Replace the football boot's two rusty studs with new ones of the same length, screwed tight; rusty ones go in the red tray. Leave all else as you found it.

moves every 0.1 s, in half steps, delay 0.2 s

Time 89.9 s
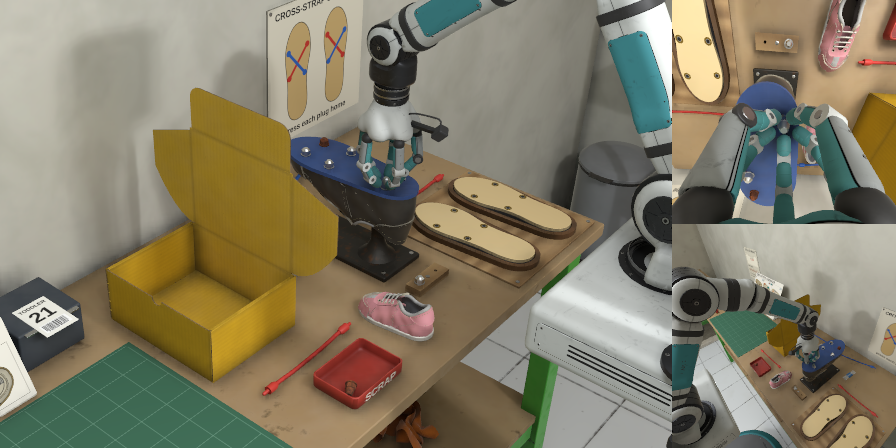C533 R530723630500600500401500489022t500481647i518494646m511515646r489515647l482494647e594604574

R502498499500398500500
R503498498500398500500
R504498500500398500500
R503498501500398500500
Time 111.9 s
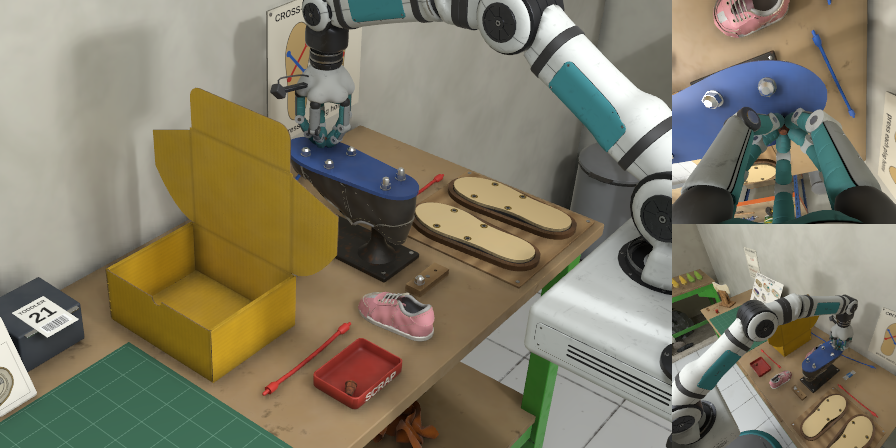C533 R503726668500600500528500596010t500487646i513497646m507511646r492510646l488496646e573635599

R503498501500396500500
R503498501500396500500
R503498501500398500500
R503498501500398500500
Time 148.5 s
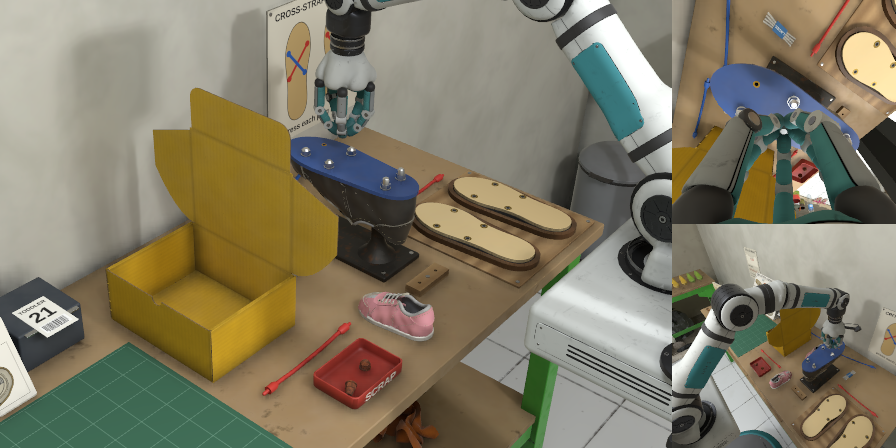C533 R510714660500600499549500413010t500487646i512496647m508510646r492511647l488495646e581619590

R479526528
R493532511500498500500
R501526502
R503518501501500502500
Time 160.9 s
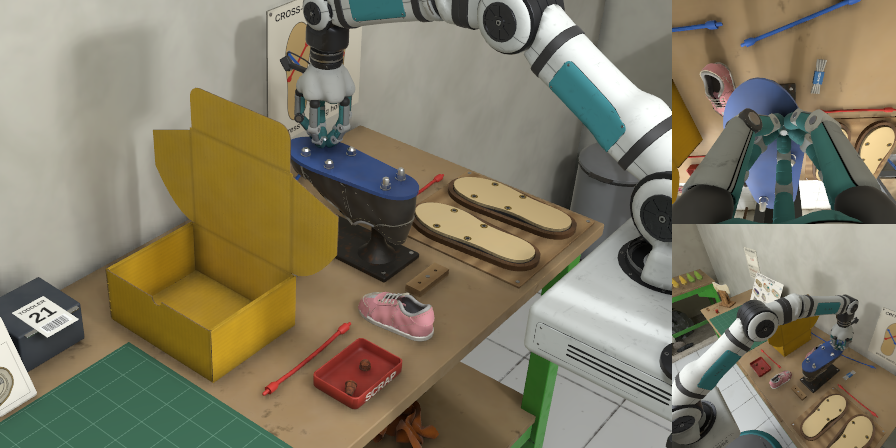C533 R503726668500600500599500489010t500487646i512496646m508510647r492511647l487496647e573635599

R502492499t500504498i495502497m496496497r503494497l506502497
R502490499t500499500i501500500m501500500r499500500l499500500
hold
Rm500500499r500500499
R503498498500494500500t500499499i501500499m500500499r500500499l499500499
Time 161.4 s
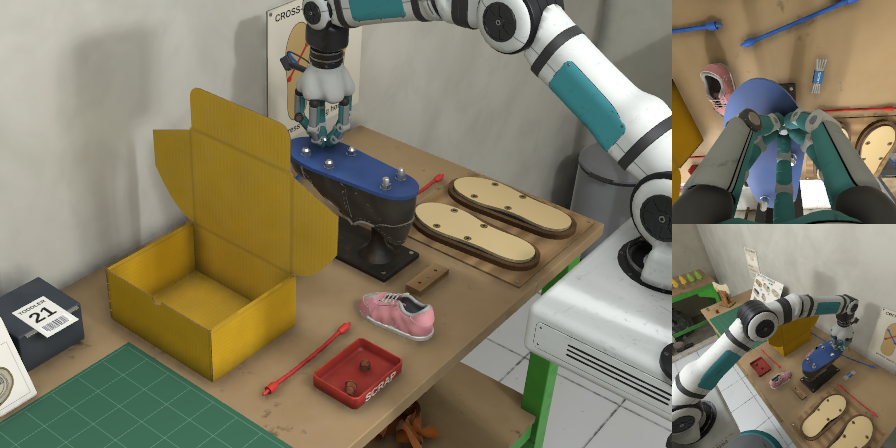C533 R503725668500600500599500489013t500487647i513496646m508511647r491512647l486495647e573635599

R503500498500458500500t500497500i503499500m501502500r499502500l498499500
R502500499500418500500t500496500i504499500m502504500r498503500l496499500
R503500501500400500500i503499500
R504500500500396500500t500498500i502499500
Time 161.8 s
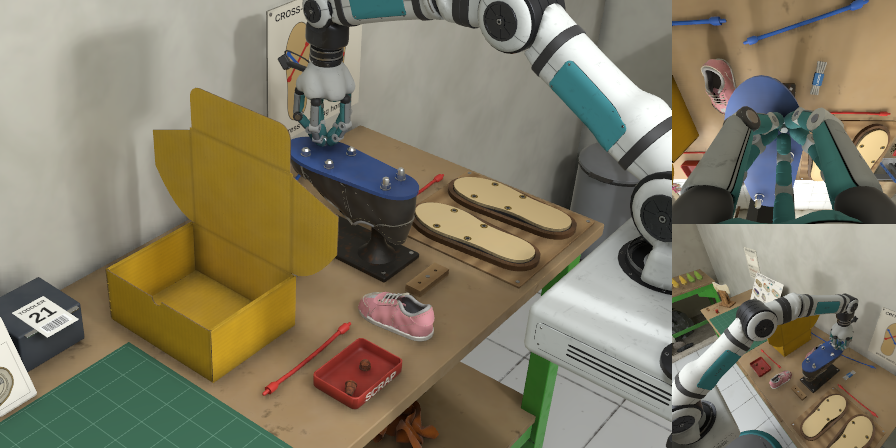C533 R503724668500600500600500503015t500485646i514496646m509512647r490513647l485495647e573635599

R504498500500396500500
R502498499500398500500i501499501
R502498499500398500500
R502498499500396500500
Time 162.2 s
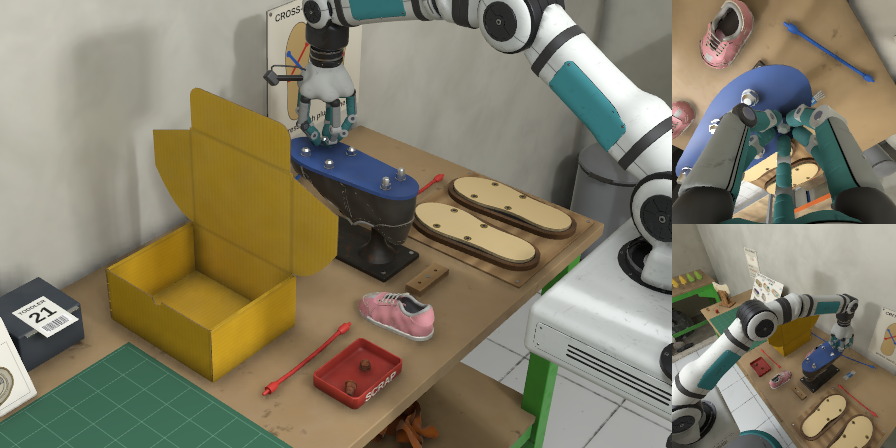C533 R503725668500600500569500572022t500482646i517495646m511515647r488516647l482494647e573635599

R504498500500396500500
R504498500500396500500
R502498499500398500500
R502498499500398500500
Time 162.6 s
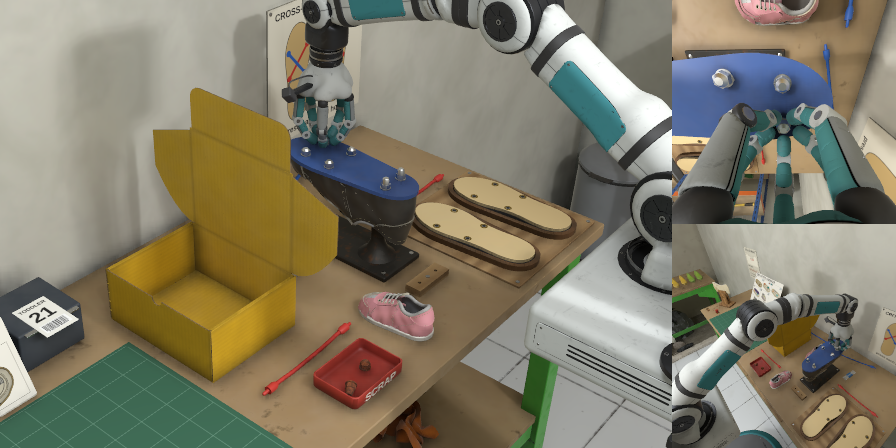C533 R503725668500600500497500600022t500482646i518494647m511516647r488516647l482494647e573635599

R502498499500396500500
R503498501500396500500
R503498501500398500500
R503498498500398500500
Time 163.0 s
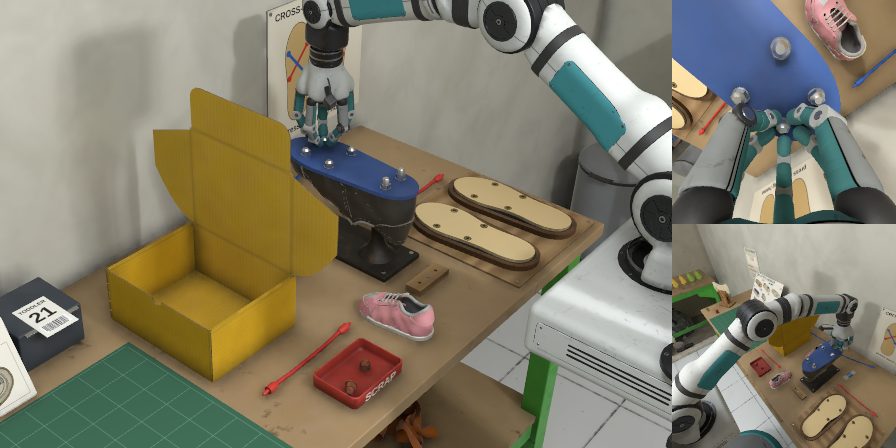C533 R503725668500600500427500569022t500482646i518494647m511516647r488516647l482494647e573635599

R503498498500396500500
R502498499500396500500
R502498499500398500500
R502498499500398500500
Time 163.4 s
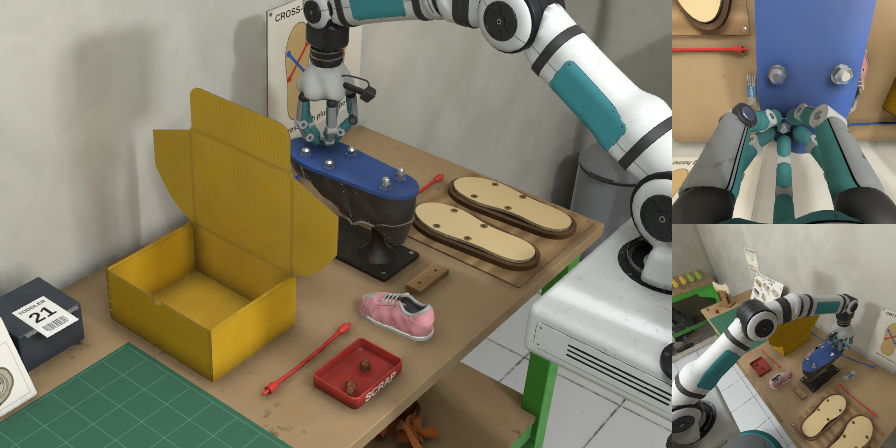C533 R503725668500600500400500497022t500482646i518494647m511516647r488516647l482494647e573635599

R503498501500396500500
R504498500500396500500
R503498498500396500500
R502498499501398502500
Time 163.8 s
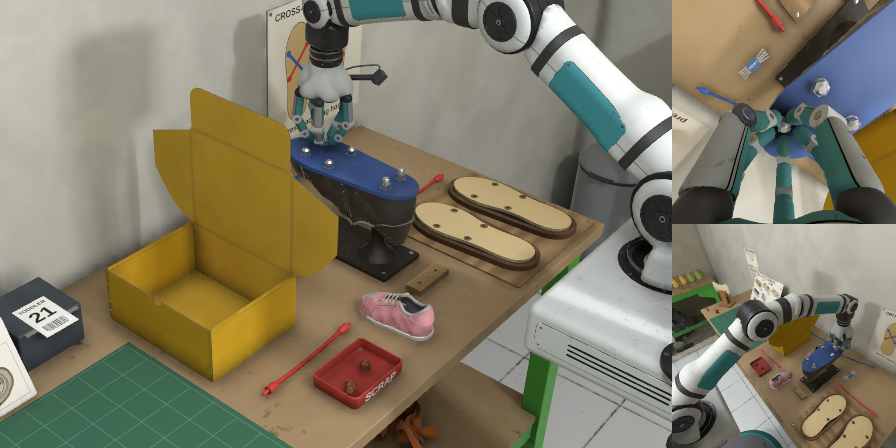C533 R503725668500600500432500427022t500482646i518494647m511516647r488516647l482494647e573635599

R502500499501398502500
R503500501500396500500
R503500501500398500500
R502500499500428500500
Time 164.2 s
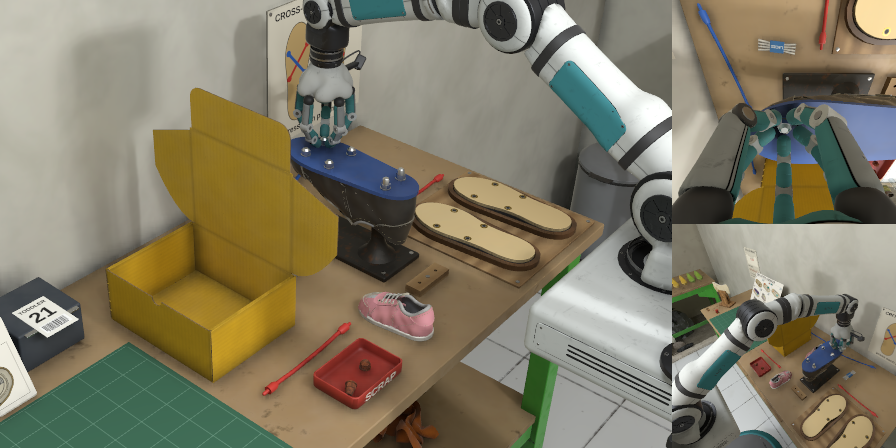C533 R503725668500600500504500400022t500482646i518494647m511516647r488516647l482494647e573635599

R503498498500470500500
hold
hold
Ri499500500m499499500r501499500l501500500
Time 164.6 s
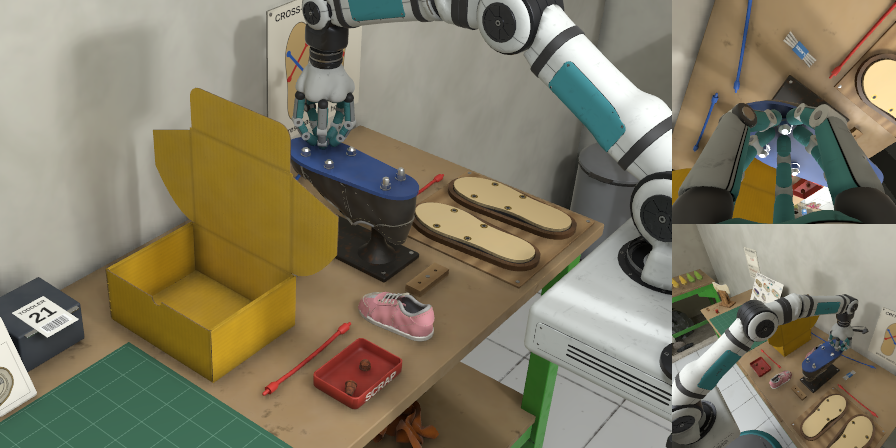C533 R503725668500600500554500416022t500482646i518494647m511516647r488516647l482494647e573635599

R503500501t500503501i496502500m497496500r503496500l504501500
Rt500504501i495502500r503495500l505501500
Rt500505500i495502500m497495500r504495500l505502500
Rt500506500i494502500m497495500r504495500l506502500
R502498499501508502500t500502499i498501499m499499499r502498499l502501499
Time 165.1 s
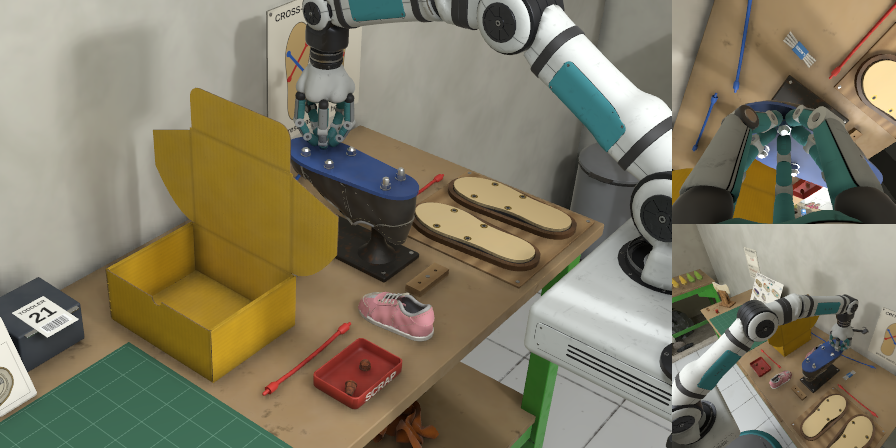C533 R503726668500600500554499416016t500484647i515495647m509513647r490513647l484495647e573636599

R502498499501544502500t500506497i492503495m495493495r505492495l508503495
R502500499500582500500t500511493i485505490m490488490r509486489l515505490
R503498501500600500500t500514491i481506487m487484487r511483486l519505487
R503498501500602500500t500513492m488485488r510483487l518505488
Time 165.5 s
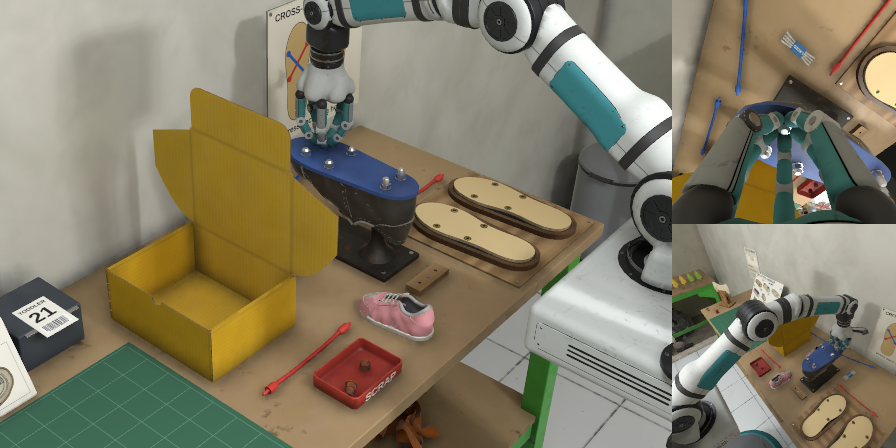C533 R503725668500600500541500409013t500486647i513496647m509511647r492512648l486496647e573635599

R502496499500604500500
R502496499500604500500t500512493i483506489m488486489r509483488l517505489
R502496499500602500500i483507489
R502496499500602500500
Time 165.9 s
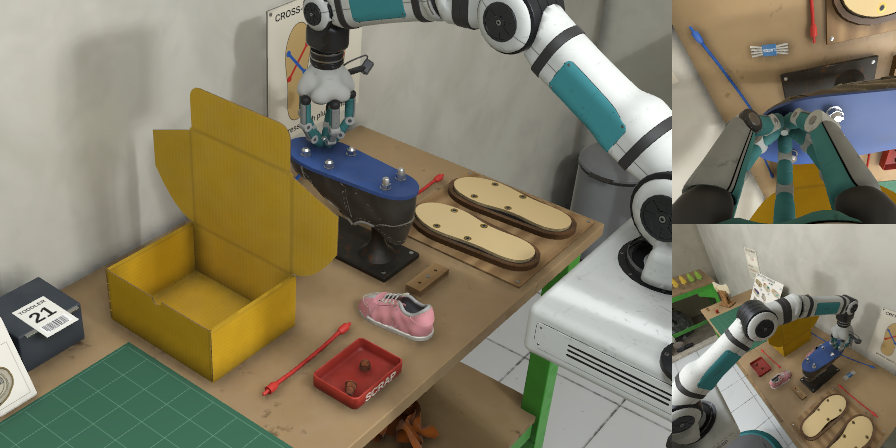C533 R503726668500600500465500406010t500488646i512496646m509510646r493512647l487496646e573635599

R502496499500604500500
R502496499501604502500
R502496499501604502500
R502496499500604500500m487487489r508482489
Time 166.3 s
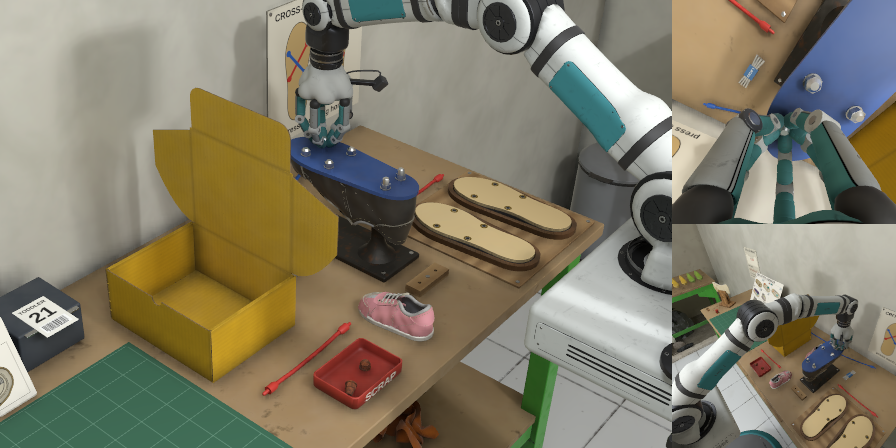C533 R503726668500600500409500458010t500487646i512496646m508510646r493512647l487496646e573635599

R500496500500604500500
R501496502500602500500
R503496501500602500500
R503496501501604502500
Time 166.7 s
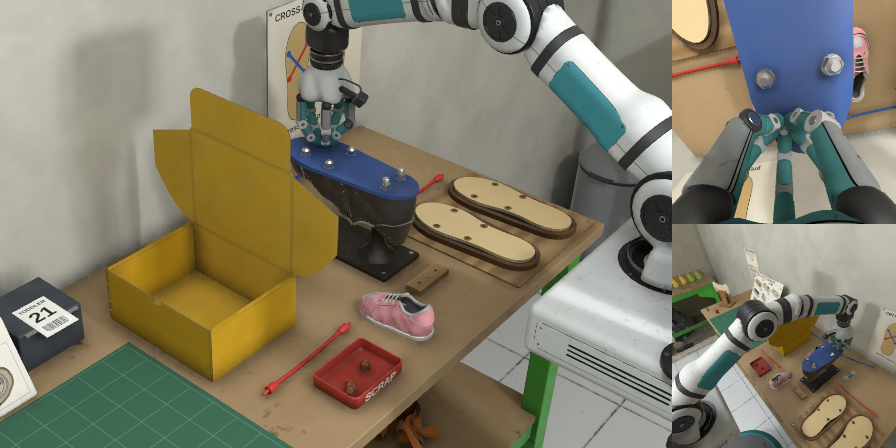C533 R503726668500600500407500536010t500487646i512496646m508510646r493511647l487496646e573635599

R503496501501604502500
R503496501500604500500
R503496501500604500500
R503496501501604502500
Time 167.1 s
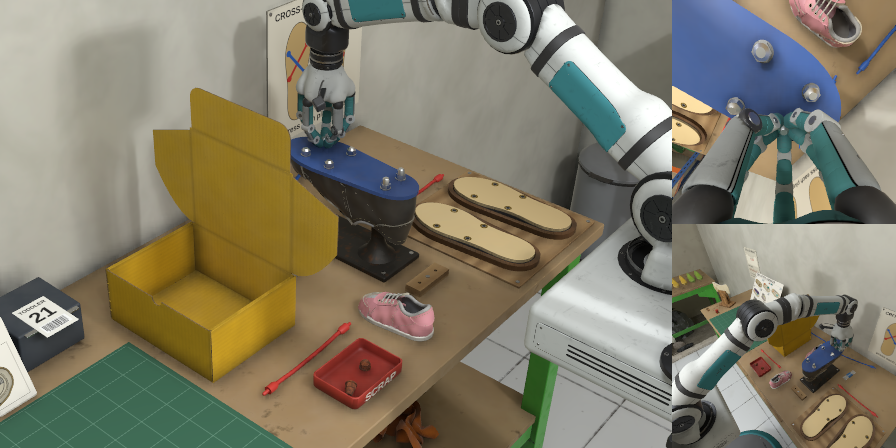C533 R503726668500600500459500591010t500487646i512496646m508510646r493511647l487495646e573635599

R503496501501602502500
R503496501500602500500
R503496501498604501500
R503496501501604502500i484508489r508482488
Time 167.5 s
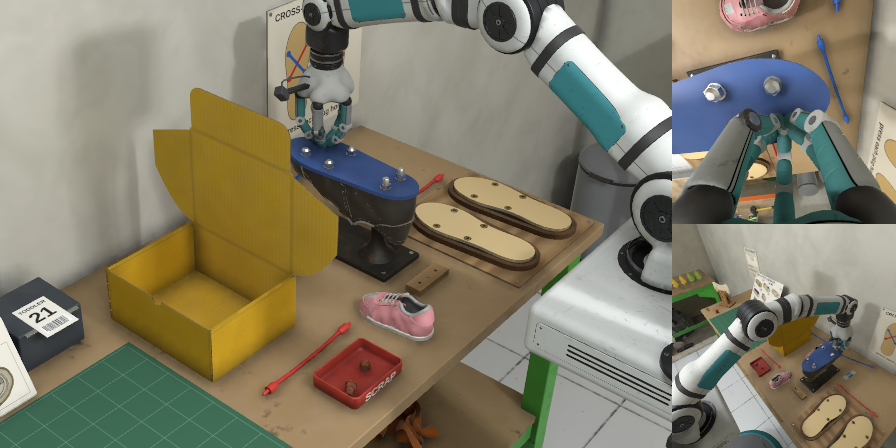C533 R503726668500600500536500593010t500487646i512496646m508510646r493511647l487495647e573635599

R502496499501604502500
R502496499500604500500
R503496501500602500500
R502496499500572500500
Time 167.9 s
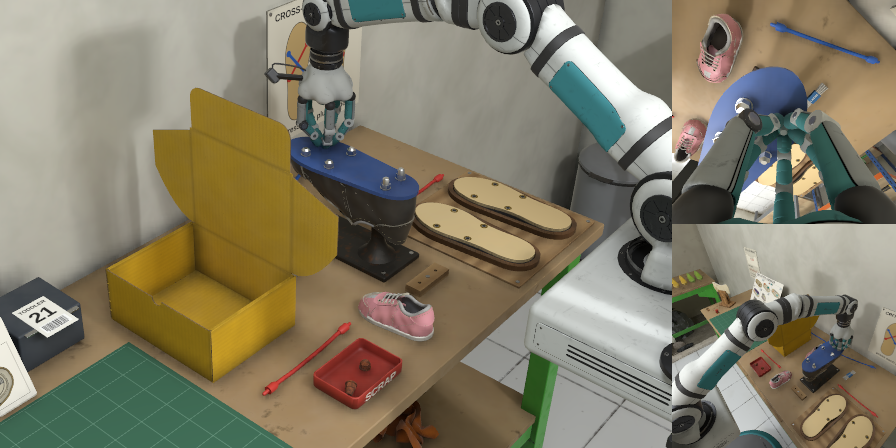C533 R503726668500600500592500540010t500487646i512496646m507510646r492511647l487495647e573635599

R502496499501530502500
hold
Rm488488490r507481488l518506488
Rt500511494i485506491m489489491r508484490l516506490
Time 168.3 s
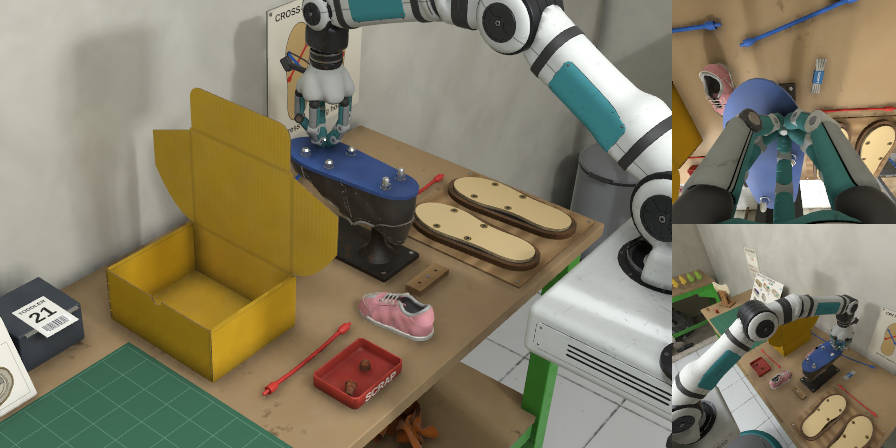C533 R503726668500600500599500488010t500487646i512496646m507510646r492511647l487495647e573635599

R502494499t500505497i493503496m495495496r503492496l508503496
R502492499t500499500i500500499m500499500r501500500l500499500
R502490499i501500500m501500500r500501500
Rm500500499r500500499l499500499
Rt500499500i501500500m500500499r499500499l499500499
Rt500498500i502499500m501502499r499500499l498500500
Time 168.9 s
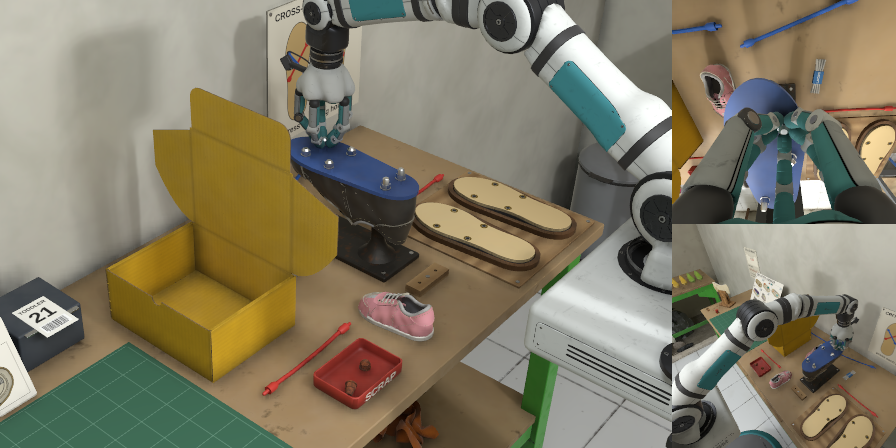C533 R503725668500600500599500489014t500486647i513496647m509511647r492513648l485495647e573635599

R503500501500468500500t500496500i504499500m502504500r497503500l496499501
R504500500500426500500i503499500m502503500r497503500l497499500
R504500500500404500500r498502500
R502498499500398500500t500499500i502499500
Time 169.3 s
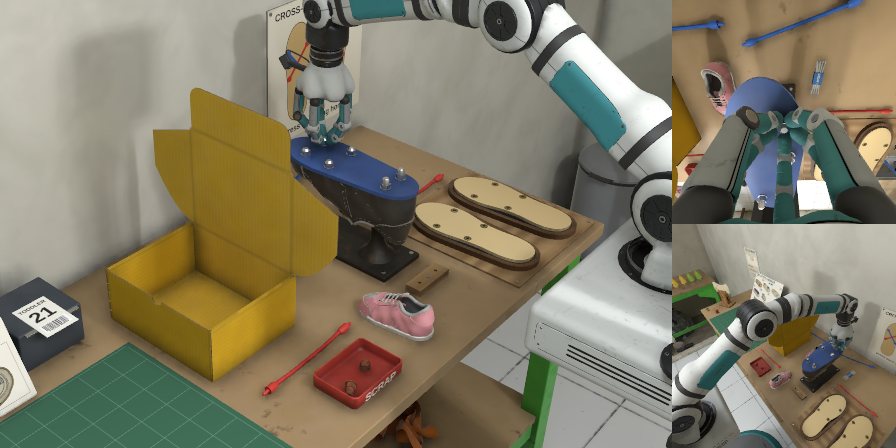C533 R503725668500600500600500498017t500484647i515495646m510513646r491514647l484494647e573635599

R502498499500396500500
R503498498500396500500
R504498500500396500500
R503498501500396500500
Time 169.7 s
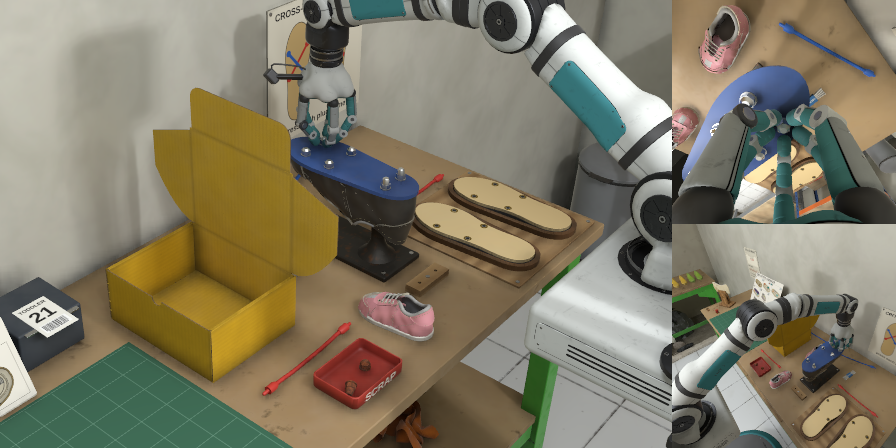C533 R503725668500600500573500568021t500482647i518495646m511515646r489516647l482494646e573635599

R502498499500398500500
R502498499500398500500
R502498499500396500500
R502498499500396500500m500501500
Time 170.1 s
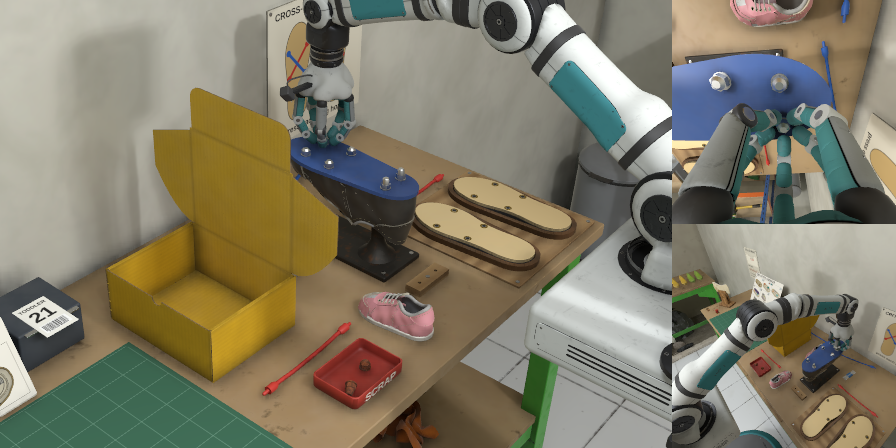C533 R503725668500600500504500600022t500482647i518494646m511515646r489516647l482494646e573635599

R503498498500398500500
R504498500500398500500
R503498501500396500500
R502498499502396499500
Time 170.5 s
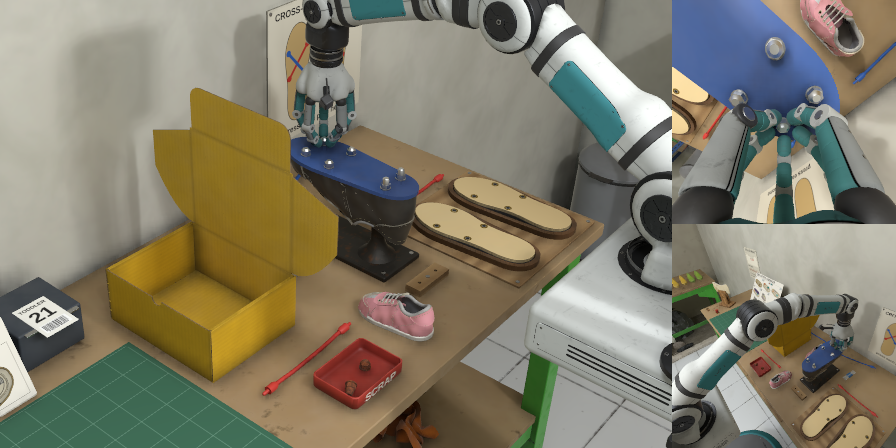C533 R503725668500600500432500573022t500482647i518494646m511515646r489516647l482494646e573635599

R502498499502398499500
R502496499500398500500
R504498500500396500500
R504498500500396500500
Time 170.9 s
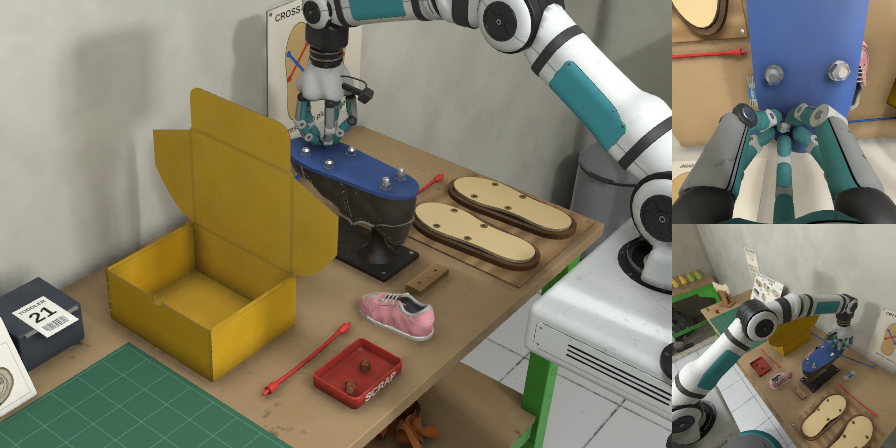C533 R503725668500600500400500503022t500482647i518494646m511516646r489516647l482494646e573635599

R502498499500398500500
R502498499500398500500
R502500499500396500500
R503500501500396500500
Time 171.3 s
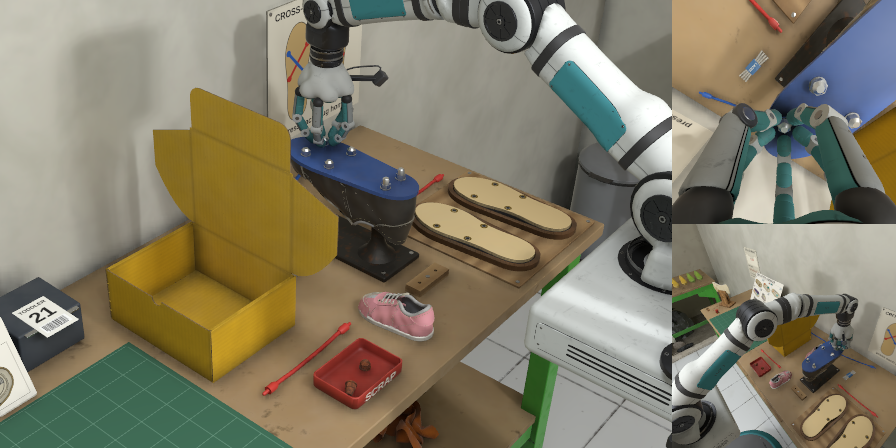C533 R503725668500600500428500431022t500482647i518494646m511516646r489516647l482494646e573635599

R503500501500396500500
R503500498500398500500
R503500498500398500500
R502498499501416502500
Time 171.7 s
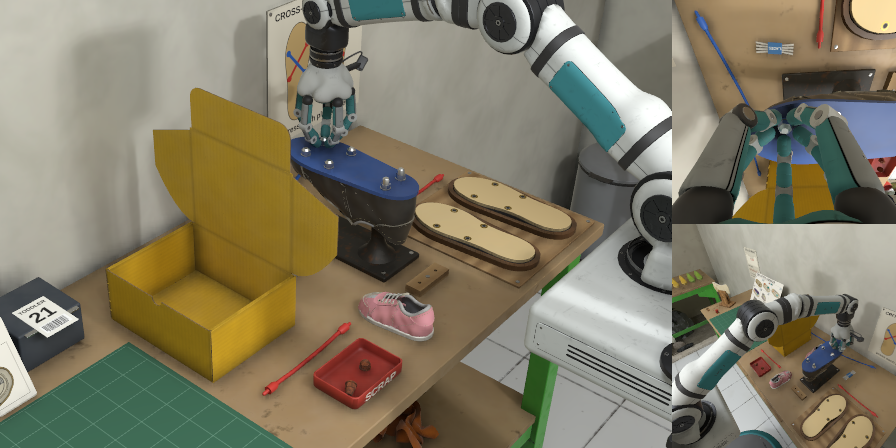C533 R503725668500600500499500400022t500482647i518494646m511516646r489516647l482494646e573635599

R502498499501458502500
R503498501500490500500
hold
R503498498500500500500
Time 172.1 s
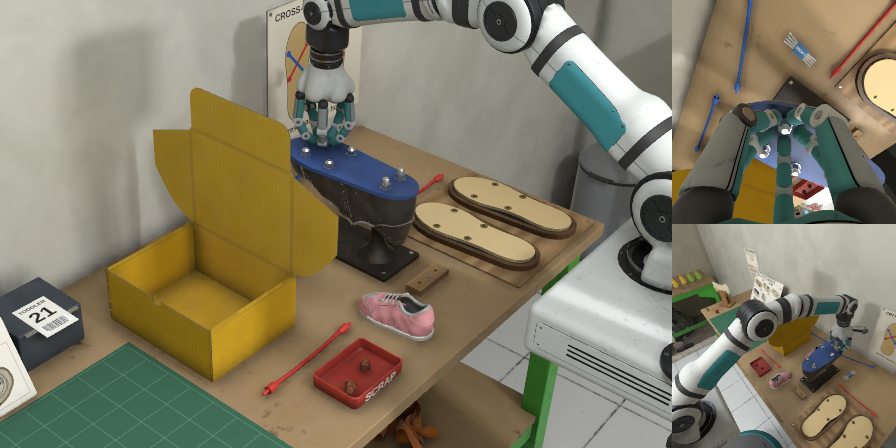C533 R503725668500600500553500415022t500482647i518494646m511516646r489516647l482494646e573635599

hold
hold
R503500501t500503500i497501500m499498500r502497500l503501500
Rt500505500i495501500m498496500r503496500l504502500
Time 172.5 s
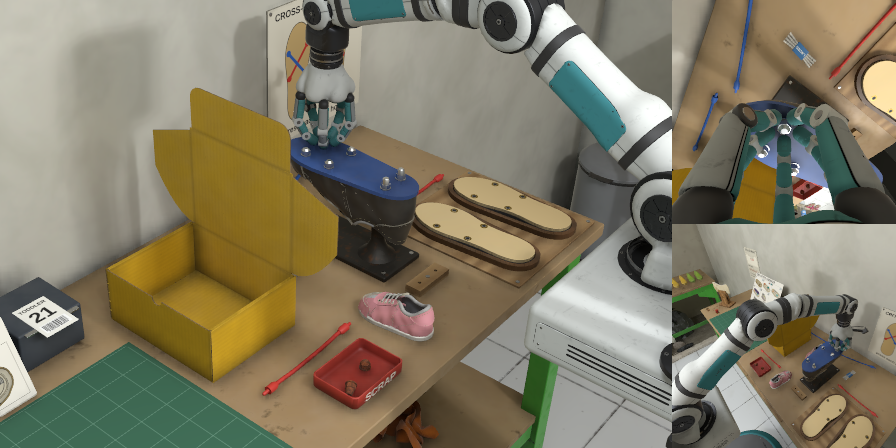C533 R503725668500600500554500416022t500482647i518494646m511516646r489516647l482494646e573635599

Rt500505500r503495500l504502500
Rt500505500i495502500m497496500r503495500l505502500
Rt500501500i495502500m497496500l505502500
R503498498500508500500t500502499i499501499m499499500r501498499l501500499
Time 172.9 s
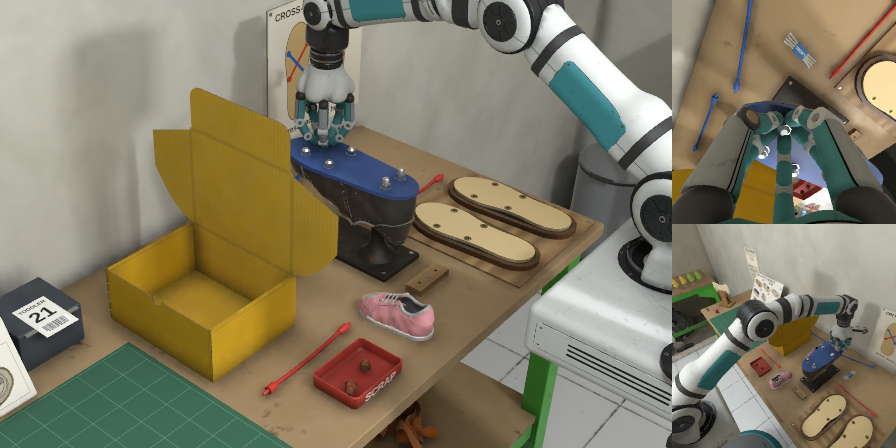C533 R503726668500600500554500416015t500485647i515495647m510513646r491513647l485495647e573635599

R502500499500544500500t500507496i492502495m496494495r506492494l508502495
R502500499500582500500t500512493i486504490m492489491r509487490l514505490
R502498499500600500500t500515491i482506488m489486488r511483487l518506488
R502498499500604500500t500514492m489487490r510483488
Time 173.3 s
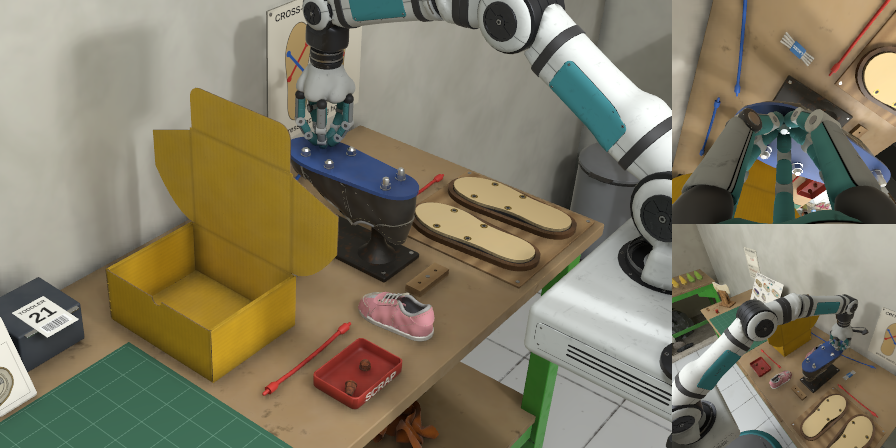C533 R503725668500600500541500409012t500486647i513496647m509511647r492512647l486496647e573635599

R502496499501604502500m488488490l517504489
R502496499501602502500r508483489
R502496499500602500500l517504490
R502496499500604500500
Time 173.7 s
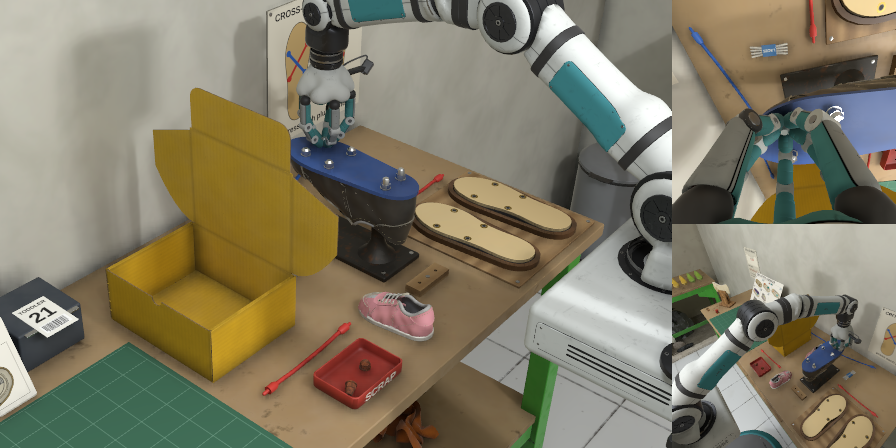C533 R503726668500600500465500406010t500487646i512495646m509510645r494512646l487497646e573635599

R502496499500604500500
R502496499500604500500i484507489m488489490r507482488
R502496499500604500500
R502496499501602502500
